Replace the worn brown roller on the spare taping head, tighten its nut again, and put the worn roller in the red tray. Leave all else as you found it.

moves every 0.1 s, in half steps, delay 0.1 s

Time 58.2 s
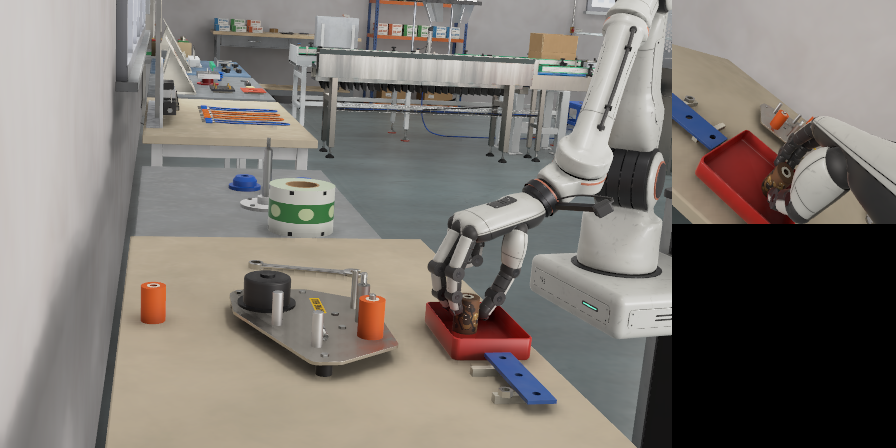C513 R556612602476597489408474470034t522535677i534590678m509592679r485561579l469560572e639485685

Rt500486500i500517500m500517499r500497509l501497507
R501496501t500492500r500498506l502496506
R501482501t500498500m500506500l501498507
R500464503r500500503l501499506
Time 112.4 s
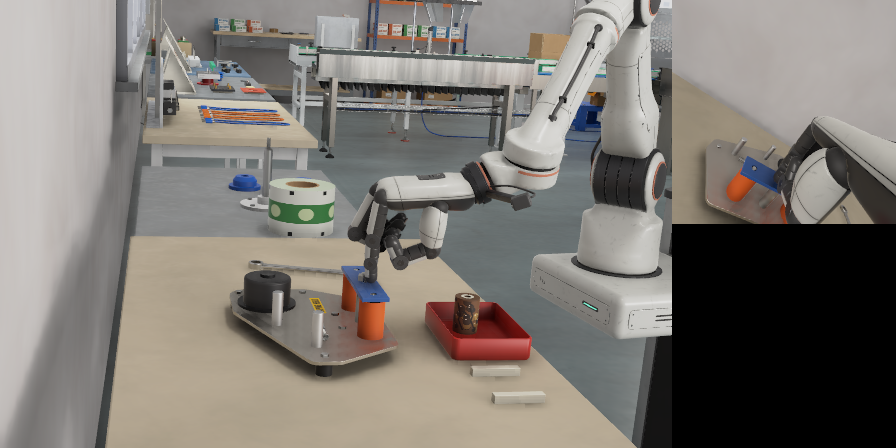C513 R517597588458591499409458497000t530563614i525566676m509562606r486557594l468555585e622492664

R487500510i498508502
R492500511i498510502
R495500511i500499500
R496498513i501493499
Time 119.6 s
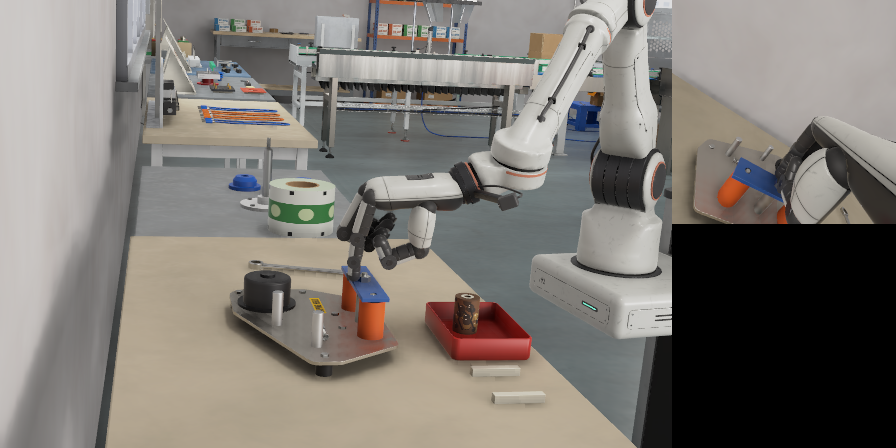C513 R513598591458591499409458497000t530563614i524572678m509562606r486557594l468555585e621492664

R504500515i501495499
R506500514
R509498514i501493498
R510498513i501494498
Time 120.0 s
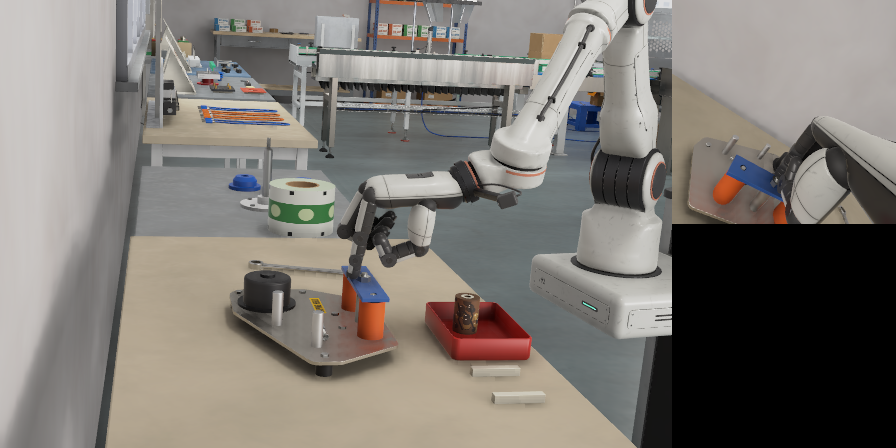C513 R513598593458591499409458497000t530563614i524573678m509562606r486557594l468555585e622491665

R511500511i501492497
R514500508i501492497
R516502507i501493498
R516502504i501493498
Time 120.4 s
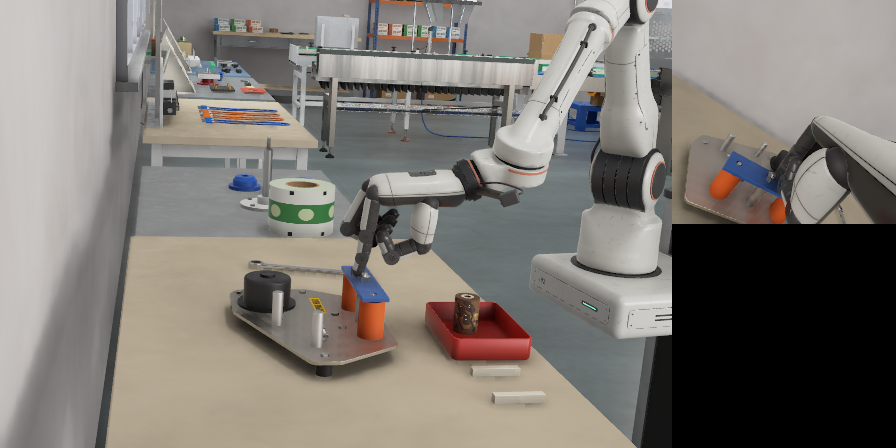C513 R515597596458591499409458498000t530563614i524570677m509562606r486557594l468555585e623490667

R511502500i500497499
hold
hold
R503490506
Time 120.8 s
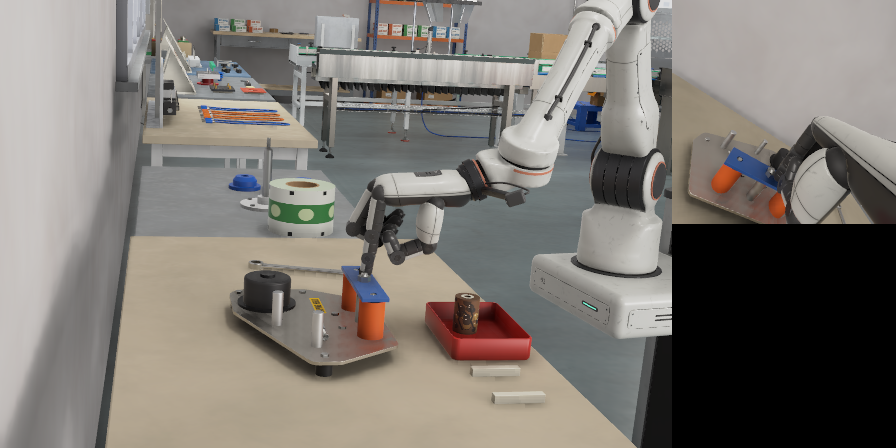C513 R517597596458591499409458497000t530563614i524567677m509562606r486557594l468555585e624490668

R504478510
R502466507i500498499
R497458503i500502501
R496464501
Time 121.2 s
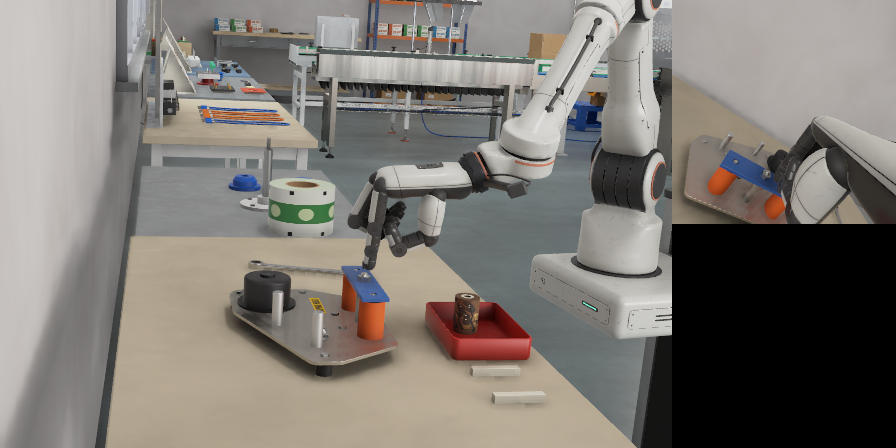C513 R517594597458591499409458497000t530563614i525564676m509562606r486557594l468555585e626489670

R496474501i499504501
R499486501
hold
hold
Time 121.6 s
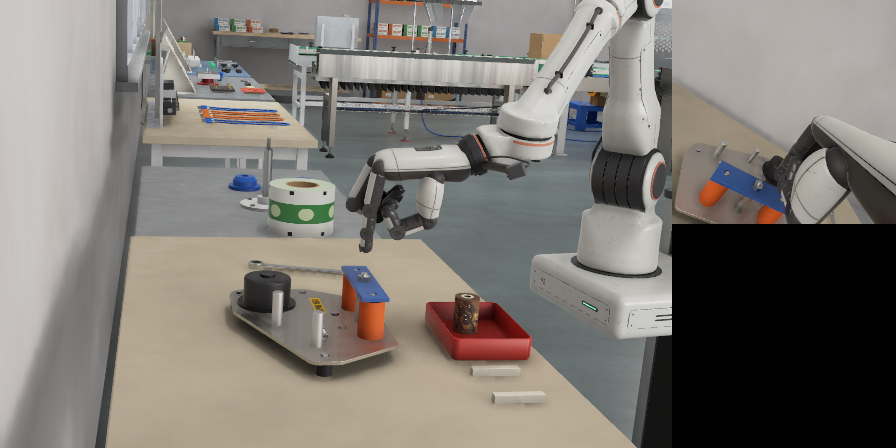C513 R516588597458591499409458497000t530563614i524568676m509562606r486557594l468555585e627488673

hold
Rt500500503i500504502
Rt498497525i497523505
Rt495474554i496551505l501500500
Rt493442558i497564500
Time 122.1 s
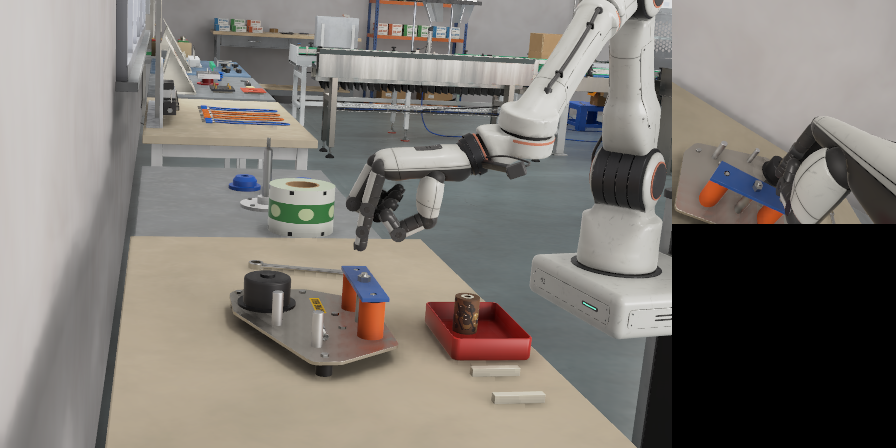C513 R516588597458591499409458497000t529562630i523583680m509562606r486557594l468555585e627488673

Rt494428534i499555494l501500500
Rt497451509i501531494l501500500
Rt499477498
Rt500491498
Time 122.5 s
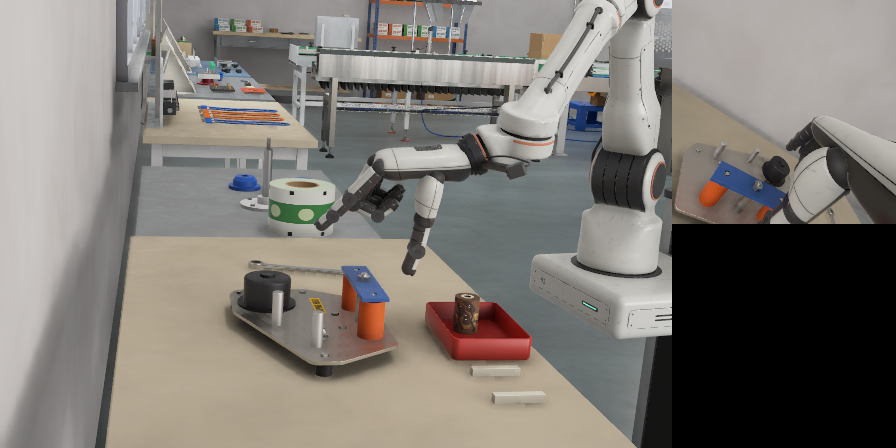C513 R516588597458591499409458497091t522490677i521644678m509562606r486557594l469555585e627488673

hold
R499492507500498497500t500507500i500493501
R496484516501494493500t500512501i500488501
R491480530501486487500t500512501i500489501
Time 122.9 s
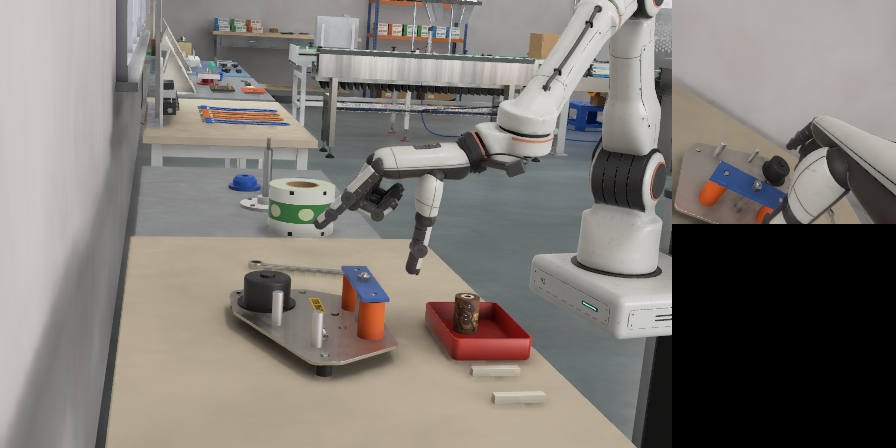C513 R516588597459591499409459496095t522487676i522644678m509562606r486557594l469555585e627488673

R485484541501480479500t499511500i500493499
R485488544502478477500t499512500i500492499
R486490537501480482500t500512500i500491500
R488494533503482486500t500512500i500490500
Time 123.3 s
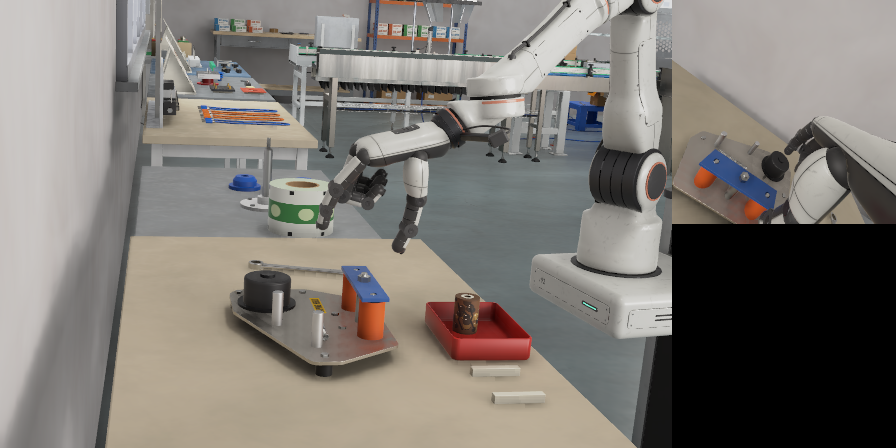C513 R514585604472596496406472484071t521503677i522630678m509562606r486557594l469555585e630486680

R489498531503484486500t500511500i500489500
R491498530503486486500t500510499i500490500
R491498530503486489500t500509494i500489492
R491502530504484490500t500509488i500488484
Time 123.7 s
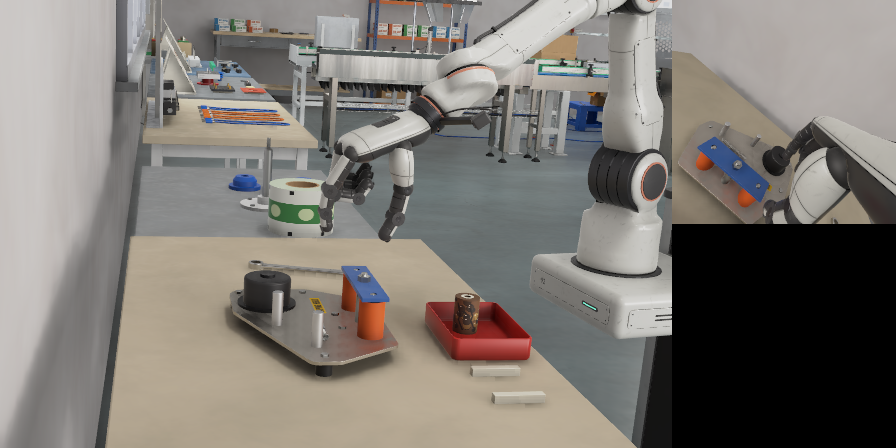C513 R512585612484599495406484470048t521519676i522615678m509562606r486557594l469555585e630486683

R489504531504484490500t501508485i502488480
R488504533504482487500t500503491i502490486
R489506537504480487500t502505490i502490494
R488506538505480489500t502510493i500498499
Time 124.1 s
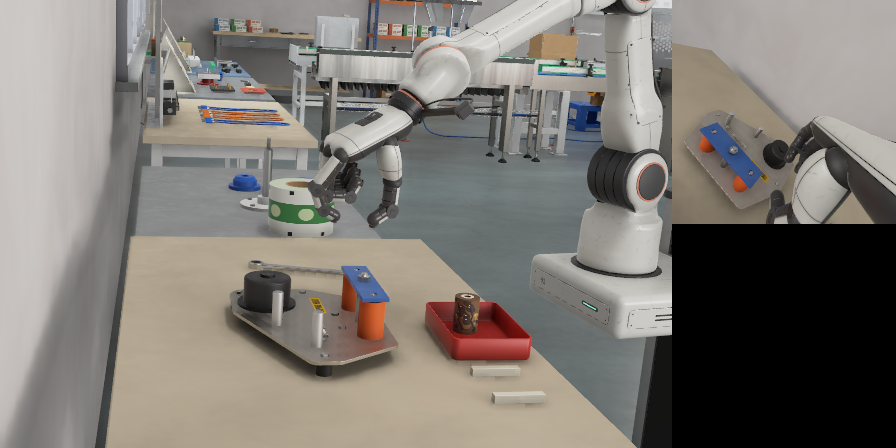C513 R510586618494600498410493457031t522528661i524598657m509562606r486557594l469555585e627486684

R488506538505478489500t502511494i501496500
R487510545508474489500t499501500i500497499m500500499r500500499l501501499
R484516557508468489500t499494501i500499499m500501500r500501500l501500500
R481520563508464489500t500499500i500499500m500500501r500500501
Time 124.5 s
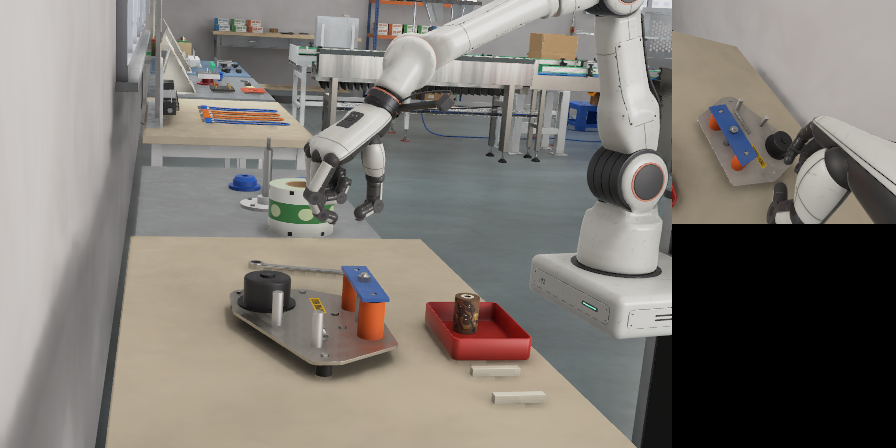C513 R507589628502600503419503441020t523536656i524594656m509562605r486557593l470555584e622488684

R478522568506462491500t501502498m500500501r500500501
R480526572506460494500t501509497i501494498m500500498r500500498l500501498
R481528574503460497500t501504500i500499500m500500499r500500499l500501500
R481530574501460499500t500503499i500498499l500500499
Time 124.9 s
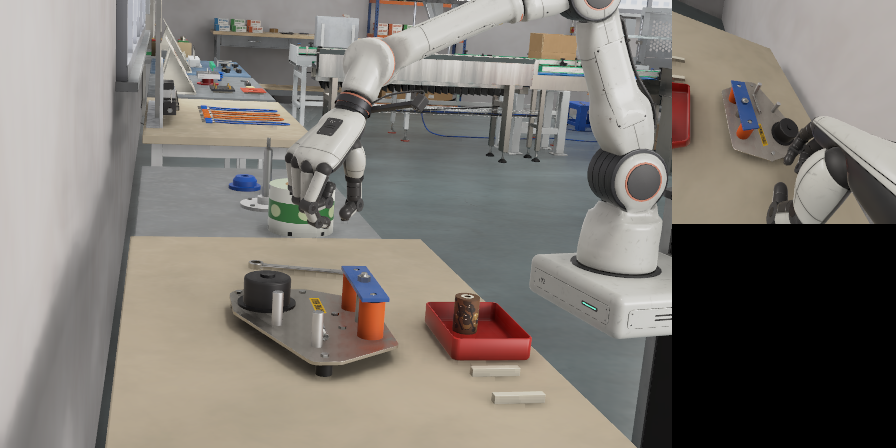C513 R503594643506599509440510420016t524539654i525591655m509562604r486557593l470556584e611491685

R483532572497462500500t500505499i500495499m500500497r500501497l501500497
R484534571493462502500t500498500i500501500m500500501r500500501l500500501
R484538571492462503500t500499501
R484542568489464503500i499504501l500500502
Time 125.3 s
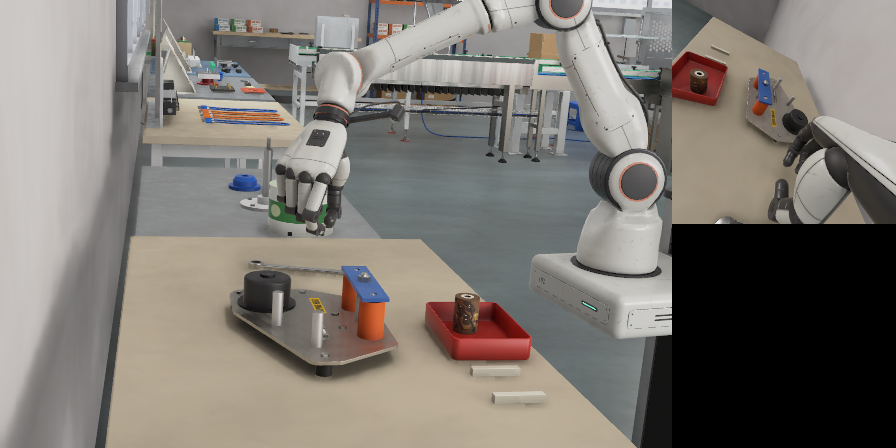C513 R498601658502600506466507406014t524541654i525590655m509562604r486557592l470556583e600495689

R485548567487466502500
R487550560487470502500
R489556551487476502500
R492552537492482500500
